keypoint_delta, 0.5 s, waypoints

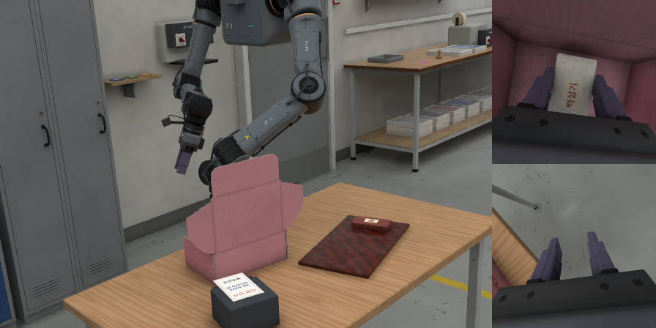R -246 536 1811, -37 92 -10, -24 0 97, 40. L -59 659 1473, 29 86 -41, -83 1 -56, 58. Base. Camera 1502, -2 28 96, 100 6 0

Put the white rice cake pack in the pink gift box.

R500500500 L505522495484501493510501508 B500500500
